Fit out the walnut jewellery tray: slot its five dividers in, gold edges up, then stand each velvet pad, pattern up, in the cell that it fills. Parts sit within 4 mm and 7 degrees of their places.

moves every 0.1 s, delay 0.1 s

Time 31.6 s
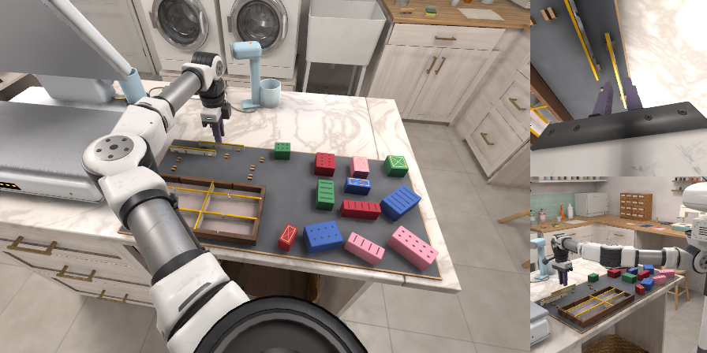C549 R464632400500600500514500599022e446572312 E509549

hold
R500507500
R499515500500501501500
R499520499
R500520499500500500491
R500515500
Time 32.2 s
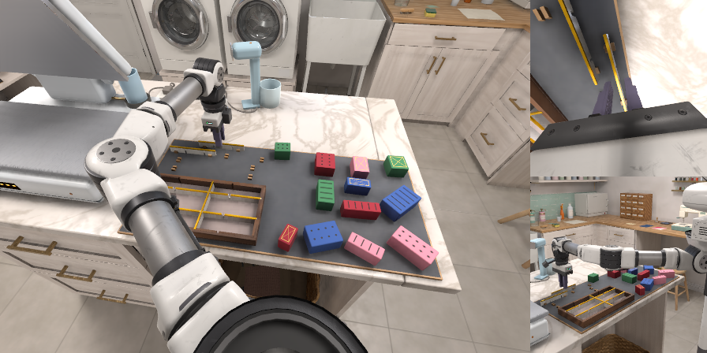C549 R464638400499600500515500599022e445575312 E509549

R500508501501500500478
hold
R500501499
hold
R500499500
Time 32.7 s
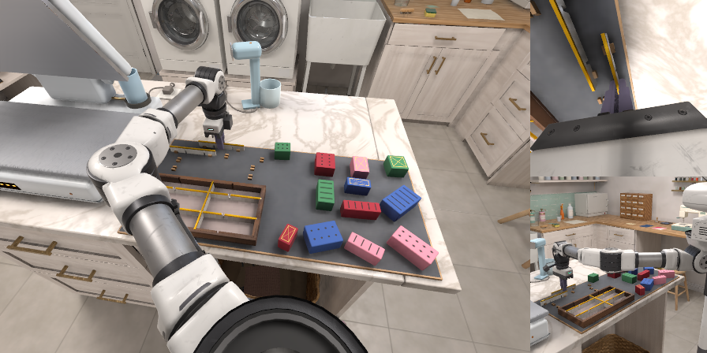C549 R464641400499600501515499599003e445577312 E509549

R500494500
R500488500
R500479500
R499473498499498500500
R496476491499493500500
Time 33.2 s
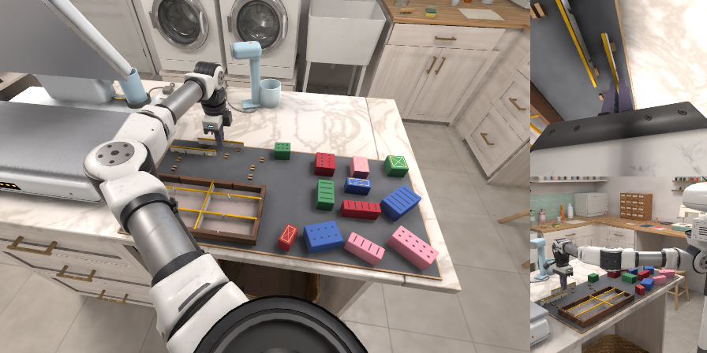C549 R464635400499600501515499599003e445573311 E509549

R491486481500486500500
R484494468500476500500
R479498458500467499500
R475499449500460499500
R473500445499457499500
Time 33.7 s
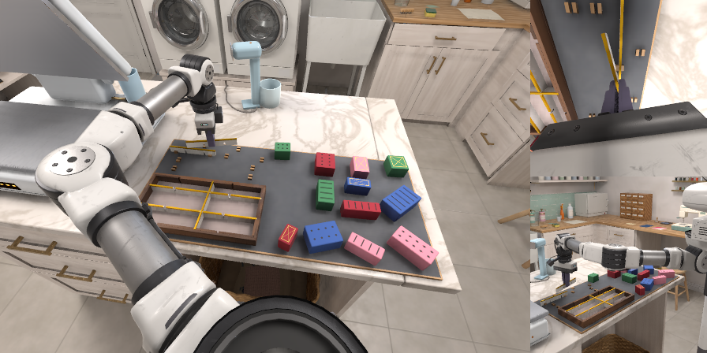C549 R457629386499600501476499597003e431568295 E509549

R472500442499455500500e468496445
R472501442499455500500
R473500443499455500500
R474500445499457499500
R477501453500463499500
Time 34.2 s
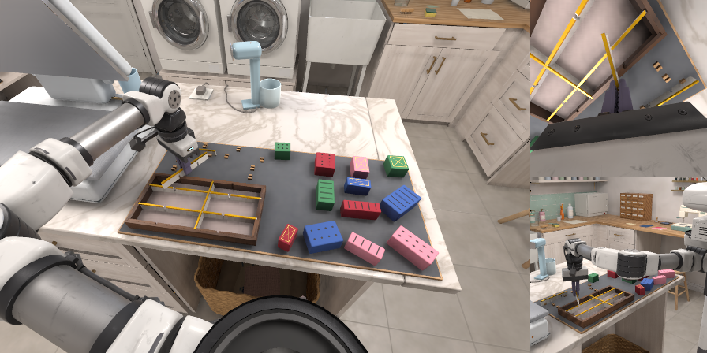C549 R443629356498600500414499551003e418565267 E509549

R482502463500471500500
R489504477499481500500
R494505487499490500500
R497504495
R499503499500499500500
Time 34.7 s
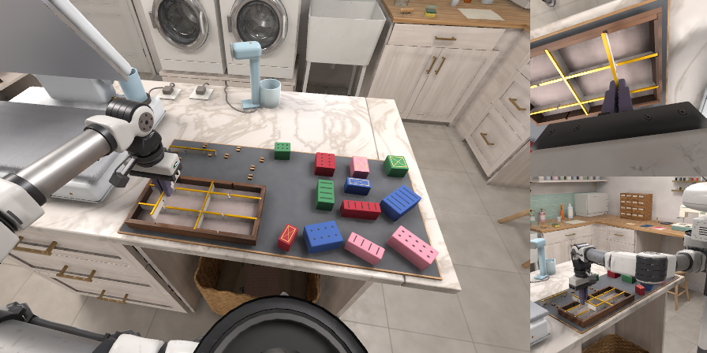C549 R436631342499600499401499515003e416564255 E509549

hold
R500501500
hold
hold
R500501500498499500500
R501502499497499500500
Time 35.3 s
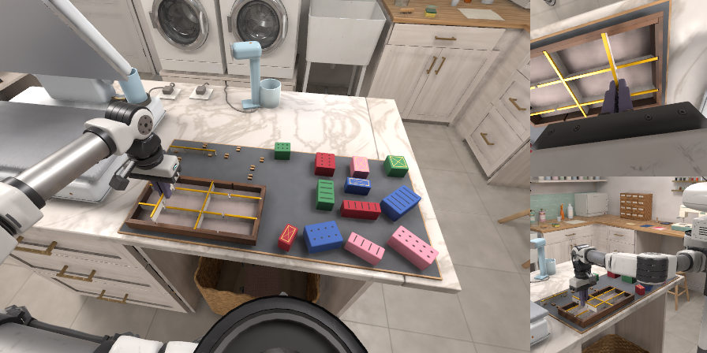C549 R436632342499600499401499515003e416565255 E509549

R501504500496499500500
R500505500496500501500
R500505501
R500504501
R500505501501500500500
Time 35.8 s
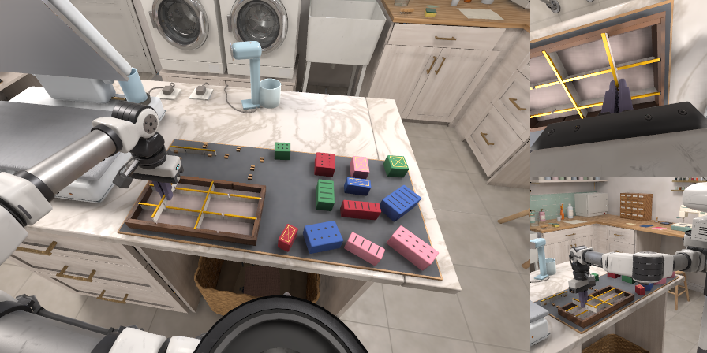C549 R436634342498600494401499514003e416565259 E509549

R500508500503500499500
R500513500504500499500
R500515500505500499500
R500511499
R499507499
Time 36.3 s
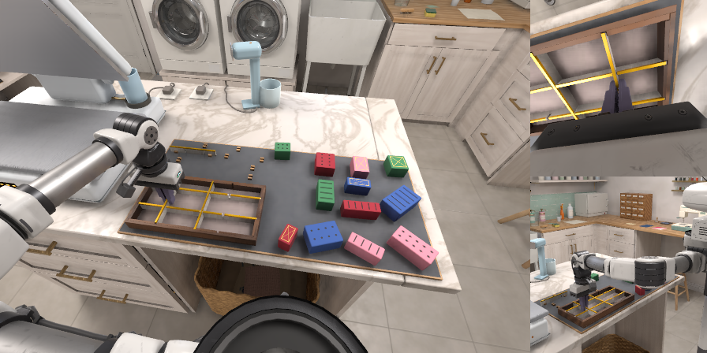C549 R436639342499600500401499514003e415568255 E509549

R500503500
hold
hold
R500502500500500500511
hold
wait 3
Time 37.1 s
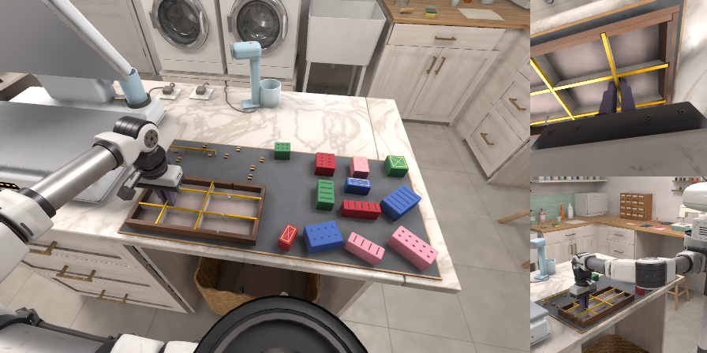C549 R436640342499600500401499514014e415569255 E509549

hold
R500497500
R500492500
R500484500500500500508
R500476501500501500500
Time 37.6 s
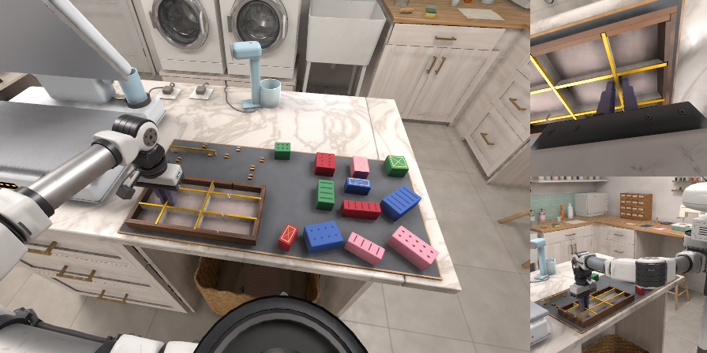C549 R436637342499600500401499514014e415567255 E509549

R501476506500505500500
R502484513500511500500
R503493524500521500500
R503498534500530500500
R504500543500537500500
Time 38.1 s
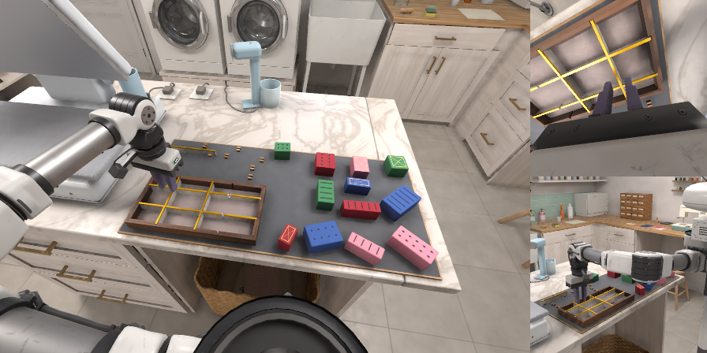C549 R437629351499600500409499541022e417565264 E509549

R505501548500541500500
R506501550500544500500
R506500550501545500500
R505500550501544501500
R504500549501543501500
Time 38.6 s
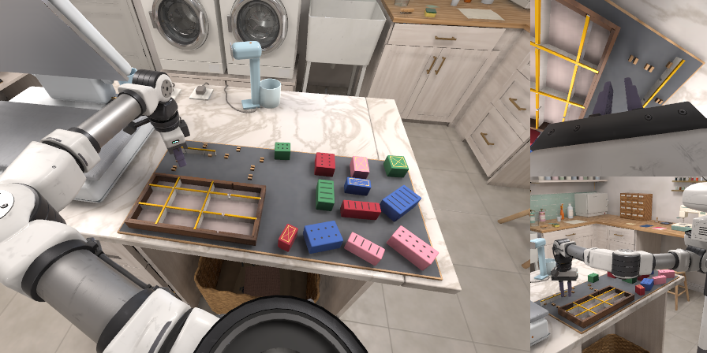C549 R440630376500600500463500593022e426569287 E509549

R504501545501539501500
R504502537501533501500
R503503526501523501500
R501504516501514500500
R500504508500506500500
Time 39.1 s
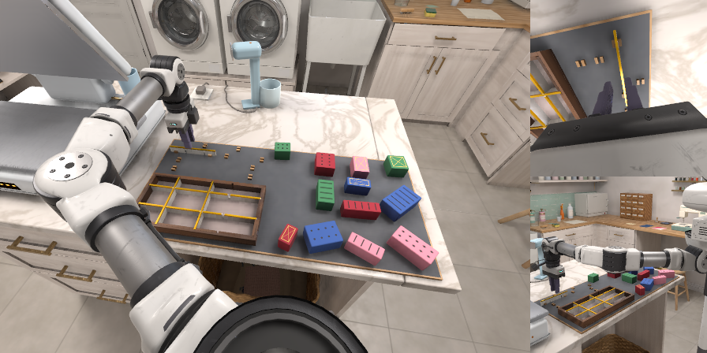C549 R441631393500600500513500599022e437572303 E509549

hold
R500501500
hold
R499500500
hold
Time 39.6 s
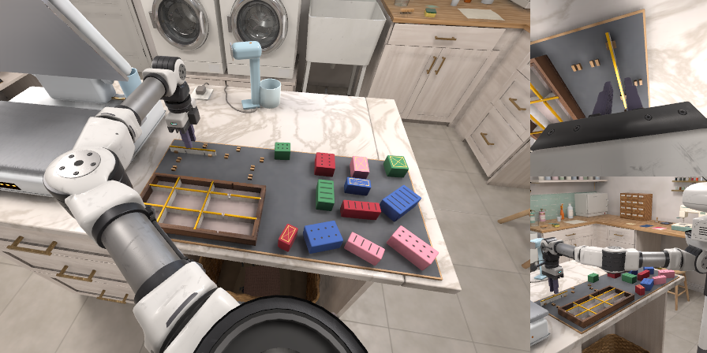C549 R441631394499600500514500599022e437572304 E509549

hold
R500508500501501500500
R499515500
R499521500
R500520500500500500491
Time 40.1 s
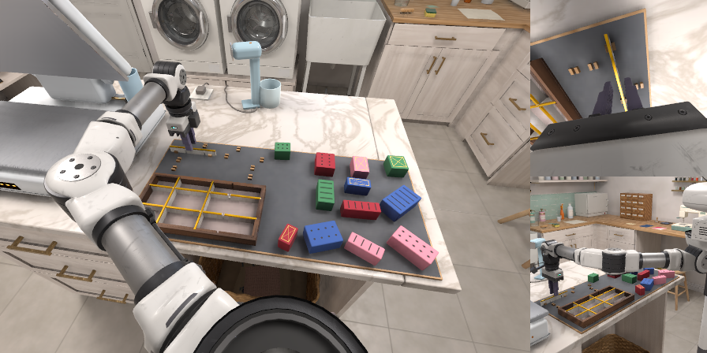C549 R441636394499600501515499599022e437575303 E509549

R500515500
R500508500500500500478
hold
hold
hold
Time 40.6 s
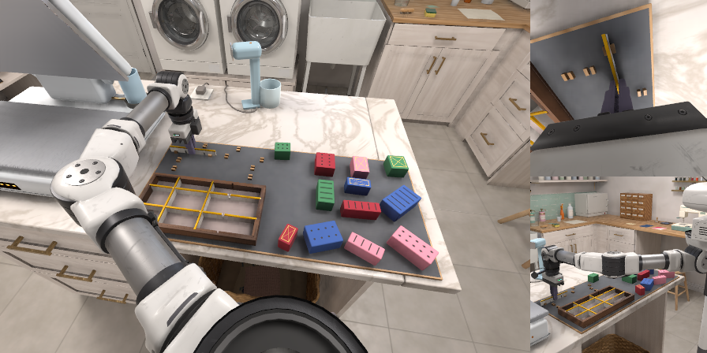C549 R441641394499600501515500599003e437577303 E509549

R500499500
R500495500
R500488500
R500478499
R501473497500498500500
R506478490500493500500
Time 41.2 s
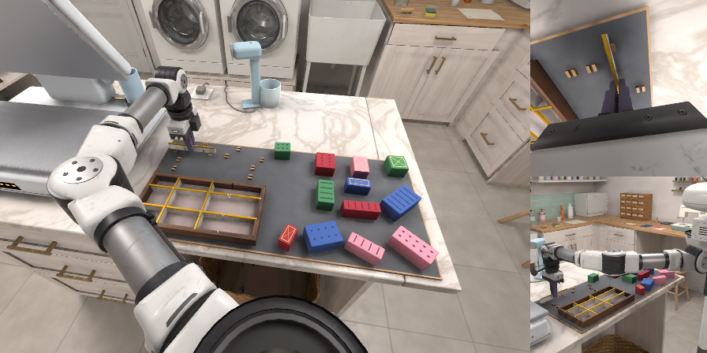C549 R441634393499600501515499599003e436573303 E509549

R511487481500485500500
R518495468500475500500
R525498457499467499500
R529500449499461499500e477496464
R531500446499457499500
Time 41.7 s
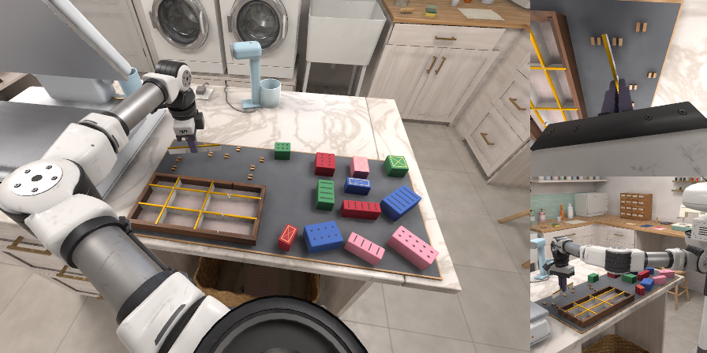C549 R450630379499600501475499597003e427568289 E509549

R532501444499456499500
R533500444499456499500
R533500444499456499500
R532500446499457499500
R527501453500463499500
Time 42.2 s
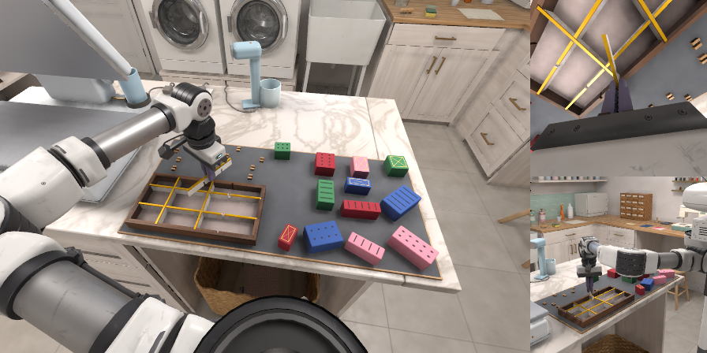C549 R466630351499600500414499552003e420563272 E509549

R521502463500470500500
R514504476499481500500
R508505487499490499500
R503504495499496499500
R501502499
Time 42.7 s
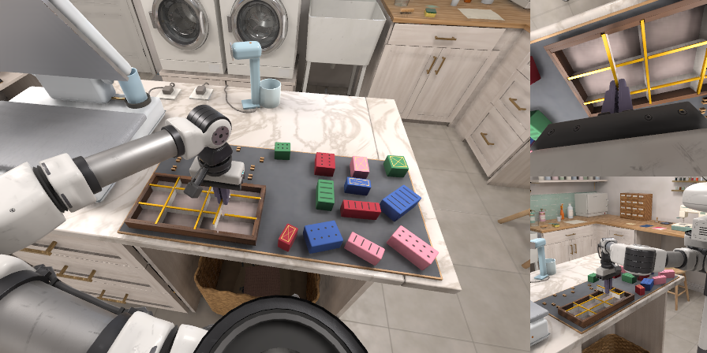C549 R475631336499600500401499516003e419561267 E509549

hold
R500501500
hold
hold
hold
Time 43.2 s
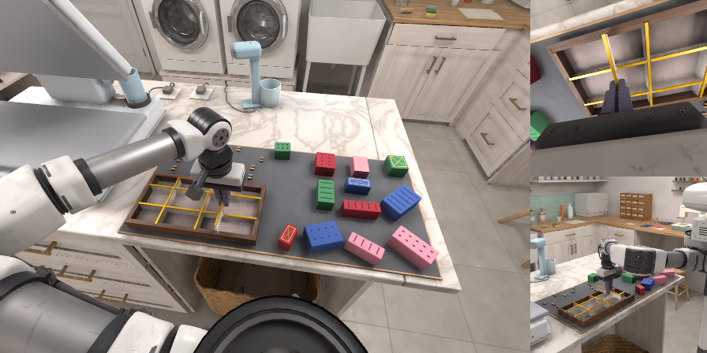C549 R475632336499600500401499515003e419561267 E509549

R500501500499499501500
R500502499497499501500
R500503499496499501500
R500505500496500501500
R500505501
R500505502499500500500
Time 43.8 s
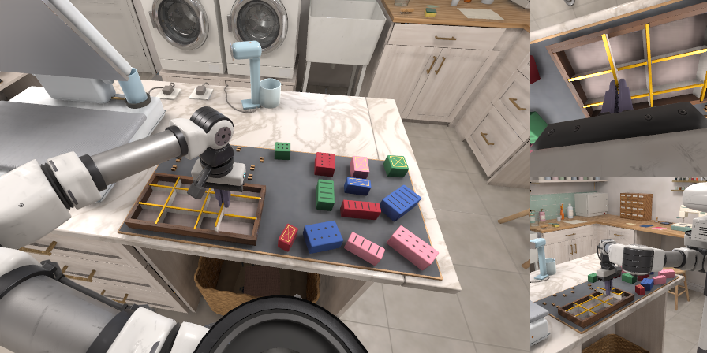C549 R475633336498600494401499514003e420561271 E509549

R500505501501500499500
R500508500503500499500
R500512500505500500500
R500515500505500500500
R499512500
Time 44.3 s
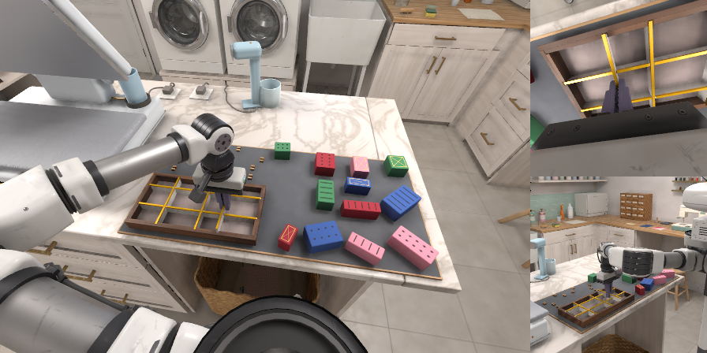C549 R475637336499600499401499514003e419564269 E509549

R499507499
hold
hold
R500504500500500500511
hold
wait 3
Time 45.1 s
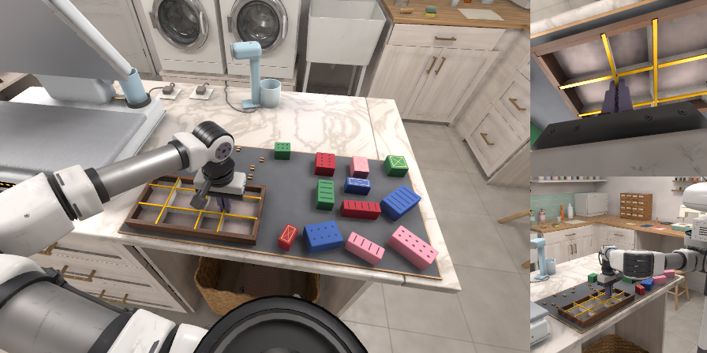C549 R475639337499600500401499514009e418565269 E509549

R500501500
R500496499
R500490500e498499496
R500481500500500500530
R502472499
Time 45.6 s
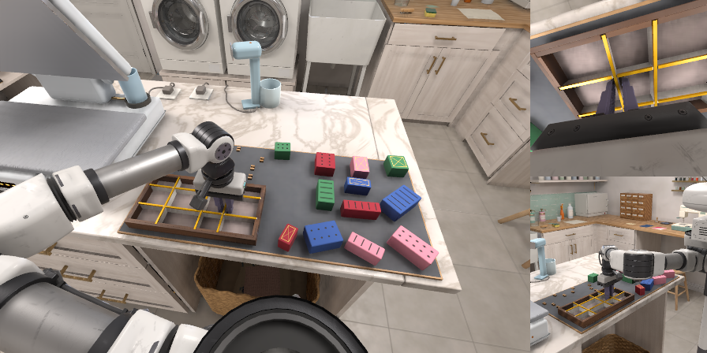C549 R475638336499600500401499514021e418564268 E509549

R508472495500502500500
R518481490500505500500
R532491483500509500500
R545497477500512500500
R554499472499515500500
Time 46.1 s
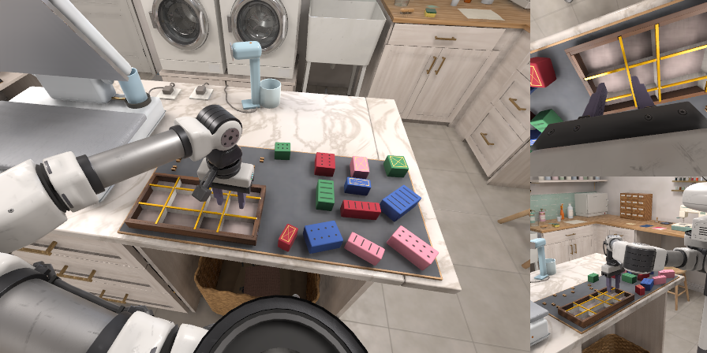C549 R484628331499600501403499523044e420559270 E509549

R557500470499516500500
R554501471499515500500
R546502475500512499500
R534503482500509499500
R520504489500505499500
